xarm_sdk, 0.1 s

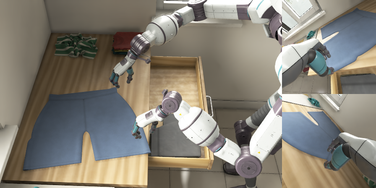R 824 -157 218, 1 0 -100, 91 42 1, 45, tips 21 25 153, 30 91 155, 6 90 154. L 706 184 216, 0 0 -100, -97 -24 0, 45, tips 22 -25 153, 30 -91 154, 6 -91 155. Base. Camera 752 1209 1618, -1 -67 -74, -100 1 1
right.set_servo_cartesian([824.4, -157.4, 218.2, 179.7, 0.4, 114.9])
right.set_gripper_position(324)
right.move_thumb(21.2, 24.9, 153.1)
right.move_index(29.6, 91.0, 154.9)
right.move_middle(6.1, 90.5, 154.2)
left.set_servo_cartesian([705.9, 184.4, 215.5, -180.0, -0.2, -76.4])
left.set_gripper_position(321)
left.move_thumb(21.5, -25.5, 153.0)
left.move_index(29.6, -90.9, 154.4)
left.move_middle(5.7, -90.7, 155.0)
base.move(0.0, 0.0, 0.0)

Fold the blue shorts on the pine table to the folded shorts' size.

right.set_servo_cartesian([844.7, -150.9, 201.2, 179.7, 0.4, 115.9])
right.set_gripper_position(322)
right.move_thumb(21.5, 25.8, 153.8)
right.move_index(30.3, 90.2, 154.8)
right.move_middle(6.1, 90.4, 154.9)
left.set_servo_cartesian([713.1, 183.8, 193.5, -180.1, -0.2, -76.4])
left.set_gripper_position(325)
left.move_thumb(21.7, -24.7, 153.3)
left.move_index(29.6, -90.8, 154.0)
left.move_middle(6.0, -90.6, 155.2)
